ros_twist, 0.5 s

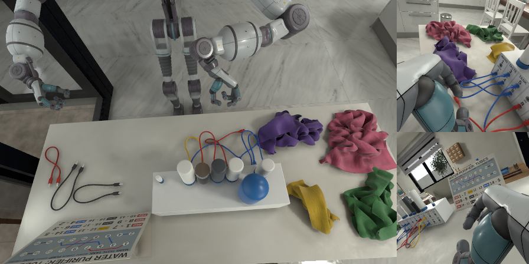R 474 -481 182, 9 90 -43, 99 -1 17, 11, tips 24 36 133, 26 81 135, 8 54 93. L 565 244 193, 61 -14 -78, -6 -99 13, 11, tips 24 -36 133, 26 -81 135, 9 -55 93. Base. Camera 1056 153 970, -43 -3 -90, 4 100 -5

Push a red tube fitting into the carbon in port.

right_twist: {linear: {x: 0.000, y: 0.000, z: 0.000}, angular: {x: 0.00, y: 0.00, z: 0.00}}
right_gripper: {position: 0.011}
right_thumb: {thumb_x: 0.000, thumb_y: 0.000, thumb_z: 0.000}
right_index: {index_x: 0.000, index_y: 0.000, index_z: 0.000}
right_middle: {middle_x: 0.000, middle_y: 0.000, middle_z: 0.000}
left_twist: {linear: {x: 0.000, y: 0.000, z: 0.000}, angular: {x: 0.00, y: 0.00, z: 0.00}}
left_gripper: {position: 0.011}
left_thumb: {thumb_x: 0.000, thumb_y: 0.000, thumb_z: 0.000}
left_index: {index_x: 0.000, index_y: 0.000, index_z: 0.000}
left_middle: {middle_x: 0.000, middle_y: 0.000, middle_z: 0.000}
cmd_vel: {linear: {x: 0.000, y: 0.035}, angular: {z: 0.004}}
